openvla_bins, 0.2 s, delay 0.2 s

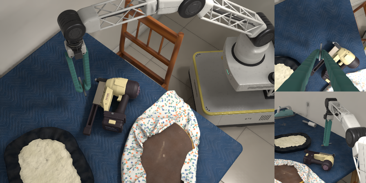R -261 -29 1750, -2 55 84, 93 -30 22, 7. Camera 2419, 2 -51 -86

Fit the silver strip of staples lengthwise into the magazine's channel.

139 154 121 122 153 166 9
